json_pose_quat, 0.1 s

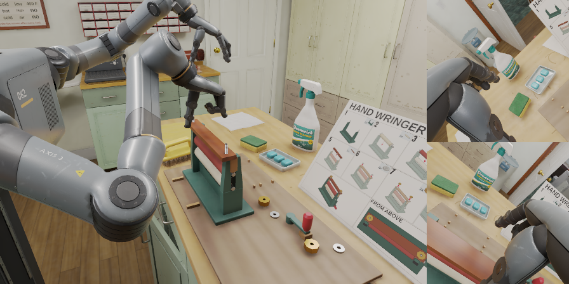R 523 26 244, 5 5 -100, 97 25 6, 69, tips 17 -13 122, 29 101 125, 6 43 75, -13 40 67. L 569 252 367, 0 0 -100, -100 0 0, 96, tips 17 13 122, 29 -106 123, 6 -107 125, -18 -107 121. Base. Camera 409 -676 503, 16 89 -42, 98 -18 -2
{"right": {"position": [0.523, 0.026, 0.244], "rotation": [0.005, 0.613, 0.790, 0.034], "gripper": 0.069, "thumb": [0.017, -0.013, 0.122], "index": [0.029, 0.101, 0.125], "middle": [0.006, 0.043, 0.075], "ring": [-0.013, 0.040, 0.067]}, "left": {"position": [0.569, 0.252, 0.367], "rotation": [0.000, 0.707, -0.707, 0.000], "gripper": 0.096, "thumb": [0.017, 0.013, 0.122], "index": [0.029, -0.106, 0.123], "middle": [0.006, -0.107, 0.125], "ring": [-0.018, -0.107, 0.121]}, "base": [0.000, 0.000, 0.000]}

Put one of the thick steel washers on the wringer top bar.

{"right": {"thumb": [0.017, -0.012, 0.123], "index": [0.029, 0.102, 0.125], "ring": [-0.013, 0.041, 0.066]}}
